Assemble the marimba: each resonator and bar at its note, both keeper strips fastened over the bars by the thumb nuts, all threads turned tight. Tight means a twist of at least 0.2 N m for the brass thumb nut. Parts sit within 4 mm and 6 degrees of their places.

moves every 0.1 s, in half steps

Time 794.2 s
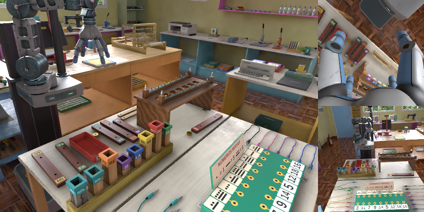C525 R420569530500600500568500573160t500407658i593500658m500593658r407500658e354513513

hold
Ri503500499r497500499
Ri511500495r489500495
Ri518500490r482500490
Ri521500487r479500487
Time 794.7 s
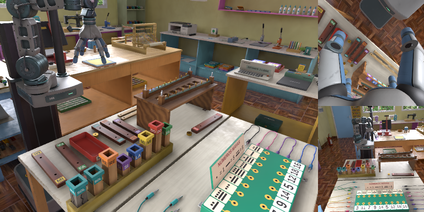C525 R420569530500600500568500573160t500407658i606500651m500593658r394500651e354513513

hold
Ri512500491r488500491
Ri509500493r491500493
Ri507500494r493500494
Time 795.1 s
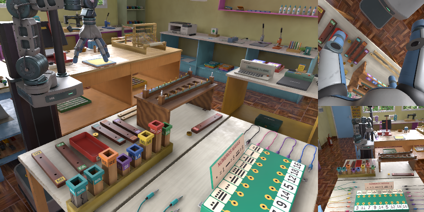C525 R420569530500600500568500573160t500407658i622500640m500593658r378500640e354513513

hold
B500500503
B501500511
B502500522
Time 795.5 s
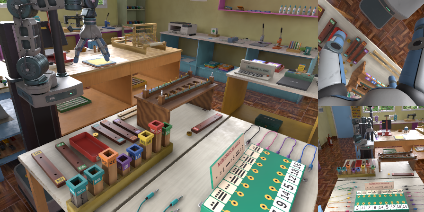C525 R421569531500600500567500575160t500407658i624500638m500593658r376500638e355513514

B504500534
B505500544
R502500501 B505500552
R501500503 B506500559
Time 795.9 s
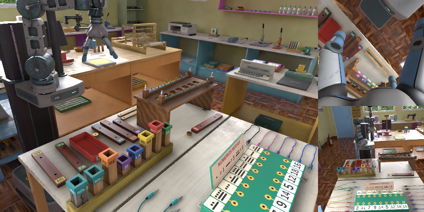C525 R426569543500600500556500583160t500407658i624500638m500593658r376500638e362513516

B507500566
B508501572
B508501576
B508501578
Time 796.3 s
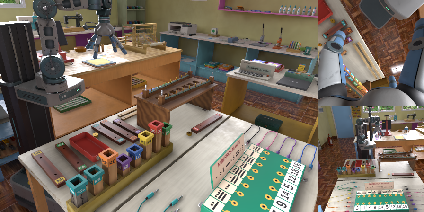C525 R431569563500600500536500593160t500407658i624500638m500593658r376500638e374513522

B508501579
B508501578
B508501576
B508501572
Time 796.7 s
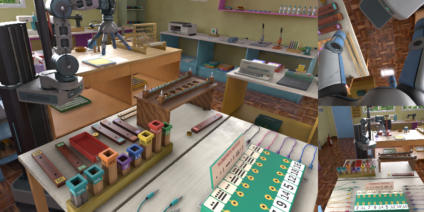C525 R431569585500600500513500599160t500407658i624500638m500593658r376500638e386513532

B507501567
B506500560
B506500552
B505500544
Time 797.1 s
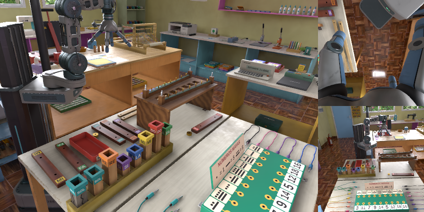C525 R428569601500600500495500600160t500407658i624500638m500593658r376500638e393513541

B503500534
B502500524
B501500513
R502500497 B504500504
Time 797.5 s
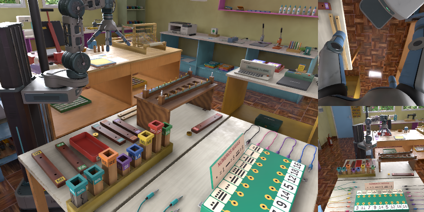C525 R426569606500600500489500599160t500407658i624500638m500593658r376500638e395513545

B513500499
B526500499
B539500499
B550500499
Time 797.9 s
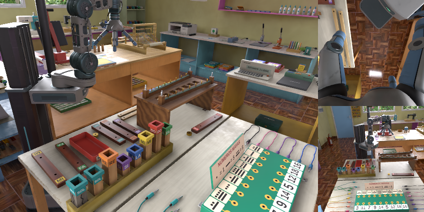C525 R439569607500600500489500599160t500407658i624500638m500593658r376500638e406513546

B557500499
B559500499
B557500500
B551500500
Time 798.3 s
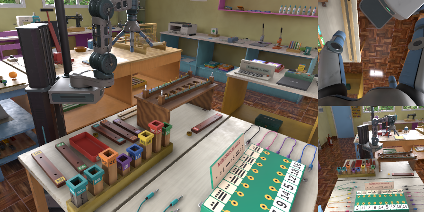C525 R465569610500600500489500599160t500407658i624500638m500593658r376500638e431513549

B541500500
B528500500
B514500500
B504500496
